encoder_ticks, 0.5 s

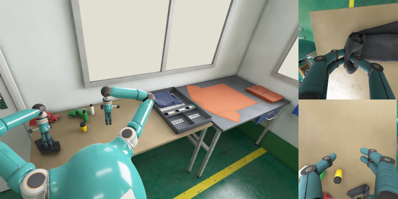R joints 128 93 -59 128 122 -103 -82, 370 -241 952, -1 0 -100, -89 46 1, 59, tips 0 -39 145, 12 37 147, -12 38 147. L joints 140 60 -99 94 -49 97 49, 449 142 872, -43 7 -90, 89 -15 -44, 5, tips 0 10 142, 12 -13 145, -12 -12 145. Torso joints 301. Base. Camera -448 132 1727, 62 -56 -55, -63 -77 8
3499,3104,1379,3508,3436,871,1119,59,0,-39,145,12,37,147,-12,38,147,3639,2733,924,3117,1488,3155,2608,5,0,10,142,12,-13,145,-12,-12,145,301,0,0,2048

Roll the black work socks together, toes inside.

3499,3104,1379,3508,3436,872,1119,60,0,-39,145,12,38,147,-12,38,147,3590,2684,914,2944,1561,3230,2615,0,0,-6,134,12,4,138,-12,3,139,301,0,0,2048
